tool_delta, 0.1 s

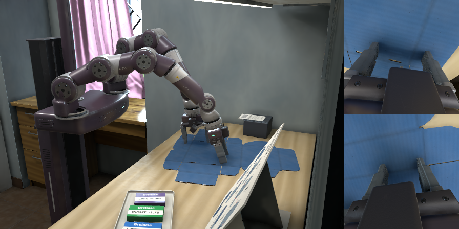R 192 517 1110, 30 95 -8, -24 0 -97, 60. L 100 514 1275, 14 99 3, -96 12 23, 89. Base. Camera 535, 0 30 96, 100 2 0

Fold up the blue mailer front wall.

R498500504500499500501 L500501495501500500501 B500500500
